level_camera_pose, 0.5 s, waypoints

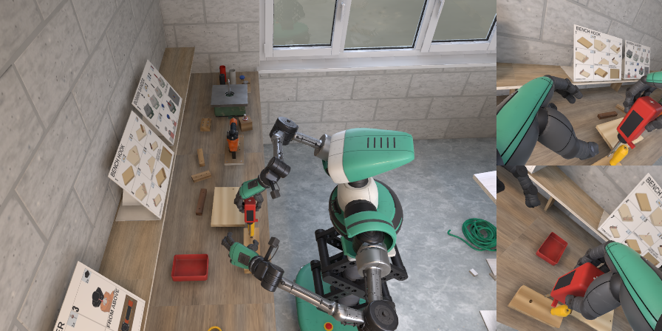R -23 1108 939, 0 100 0, -100 0 -2, 36, tips 15 22 124, 21 72 125, 4 73 125, -13 70 122, -28 68 109. L -50 1102 796, 1 52 85, 97 21 -14, 74, tips 15 -2 124, 23 -91 125, 6 -91 125, -10 -40 66, -22 -39 60. Base. Camera 2256, -2 69 73, 100 3 0
R494777485500600500400500498036t500500500i500500500m500500500r500500500l500500500 L488775449501552585597521486074t500500500i500500500m500500500r500500500l500500500 B500500500

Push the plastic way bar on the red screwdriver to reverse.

R489764497501600499403502523021t502540484i499475492m500487496r500493498 L485778474516512598591537481074
